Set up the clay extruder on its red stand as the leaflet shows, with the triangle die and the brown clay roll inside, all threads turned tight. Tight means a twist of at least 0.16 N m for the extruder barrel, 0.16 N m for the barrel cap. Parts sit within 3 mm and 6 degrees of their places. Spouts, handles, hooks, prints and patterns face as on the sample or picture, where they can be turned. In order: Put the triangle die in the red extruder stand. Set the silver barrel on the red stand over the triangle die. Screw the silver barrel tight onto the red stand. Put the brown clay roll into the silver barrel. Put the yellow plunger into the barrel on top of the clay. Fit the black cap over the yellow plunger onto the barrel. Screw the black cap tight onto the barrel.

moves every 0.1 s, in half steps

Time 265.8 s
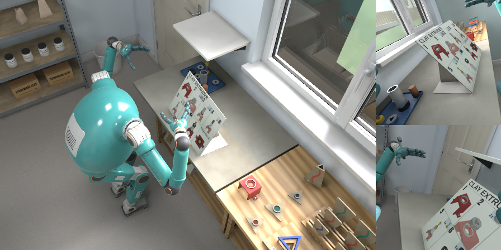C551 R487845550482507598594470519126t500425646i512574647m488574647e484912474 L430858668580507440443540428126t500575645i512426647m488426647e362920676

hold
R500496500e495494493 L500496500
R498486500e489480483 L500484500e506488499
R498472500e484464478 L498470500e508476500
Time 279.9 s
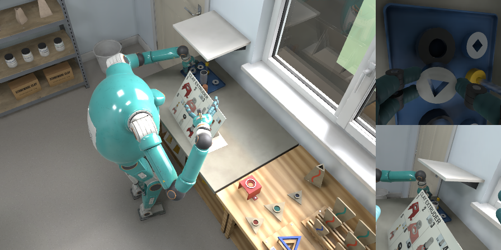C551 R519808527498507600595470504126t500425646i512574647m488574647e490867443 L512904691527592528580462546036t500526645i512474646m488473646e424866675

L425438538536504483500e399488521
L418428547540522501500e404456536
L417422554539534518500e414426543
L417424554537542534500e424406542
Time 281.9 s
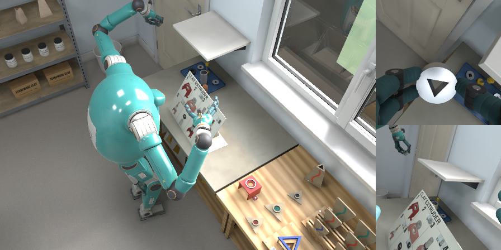C551 R519808527499507600595470504126t500425646i512574647m488574647e490867443 L456824714539580546590476465036t500526645i512474646m488472646e372819684

L599430549491458479500
L598432553496462479500
L596434558503466477500
L590438563511472473500
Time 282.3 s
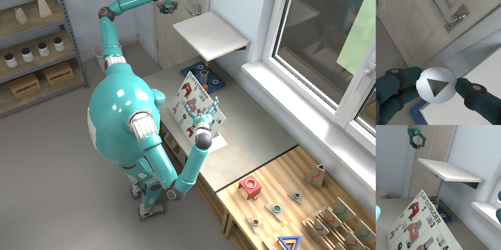C551 R519808527499507600595470504126t500425646i512574647m488574647e490867443 L480807728536575556591459495036t500526645i512474646m488472646e387790682

L577442567516478471500
L555450561520486475500
L527460546520494481500
L508476528516498488500
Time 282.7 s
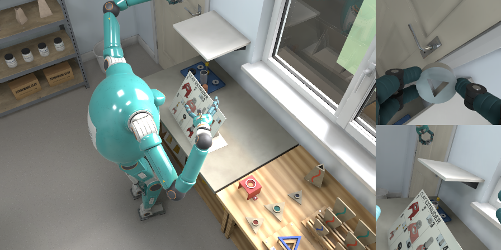C551 R519808527499507600595470504126t500425646i512574647m488574647e490867443 L490797740542560568584445497036t500526645i512474646m488472646e396778678

L501488513
hold
hold
hold
hold
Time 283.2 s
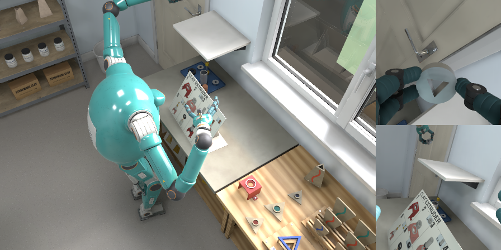C551 R519808527498507600595470504126t500425646i512574647m488574647e490867443 L490796741542558570583444496036t500526645i512474646m488472646e396779678

B500497497
B501492493
B502487489
B503484486
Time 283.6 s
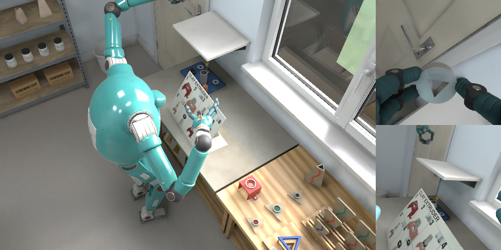C551 R519808524500507600595470502126t500425646i512574647m488574647e489867439 L493797738543558569583444495036t500526645i512474646m488472646e400779676

B503480483
B504477480
B504474477
B504471474
